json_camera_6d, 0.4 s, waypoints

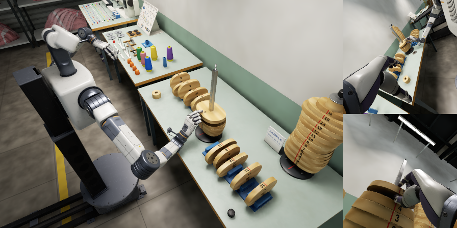R 166 4 1160, 82 -46 34, -11 -71 -70, 13, tips 15 28 123, 16 67 126, 7 45 63, -10 43 56, -22 42 51. L -420 -365 1382, 35 78 51, -80 -4 60, 96, tips 15 12 123, 21 -106 124, 4 -106 125, -13 -107 122, -28 -104 102. Base. Camera 998, -6 -72 -69
{"right": {"position": [0.166, 0.004, 1.160], "rotation": [-0.555, -0.541, 0.631, -0.106, -0.707, -0.699], "gripper": 0.013, "thumb": [0.015, 0.028, 0.123], "index": [0.016, 0.067, 0.126], "middle": [0.007, 0.045, 0.063], "ring": [-0.010, 0.043, 0.056], "little": [-0.022, 0.042, 0.051]}, "left": {"position": [-0.420, -0.365, 1.382], "rotation": [-0.489, 0.621, -0.612, -0.799, -0.037, 0.601], "gripper": 0.096, "thumb": [0.015, 0.012, 0.123], "index": [0.021, -0.106, 0.124], "middle": [0.004, -0.106, 0.125], "ring": [-0.013, -0.107, 0.122], "little": [-0.028, -0.104, 0.102]}, "base": [0.000, 0.000, 0.000]}

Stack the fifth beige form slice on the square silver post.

{"right": {"position": [0.142, 0.012, 1.153], "rotation": [-0.562, -0.537, 0.629, -0.118, -0.701, -0.704], "gripper": 0.016, "thumb": [0.015, 0.025, 0.124], "index": [0.016, 0.067, 0.126], "middle": [0.007, 0.045, 0.063], "ring": [-0.011, 0.043, 0.056], "little": [-0.022, 0.042, 0.051]}, "left": {"position": [-0.420, -0.365, 1.382], "rotation": [-0.482, 0.624, -0.616, -0.802, -0.032, 0.596], "gripper": 0.096, "thumb": [0.015, 0.012, 0.123], "index": [0.021, -0.106, 0.124], "middle": [0.004, -0.106, 0.125], "ring": [-0.013, -0.107, 0.122], "little": [-0.028, -0.104, 0.102]}, "base": [-0.001, 0.000, 0.000]}
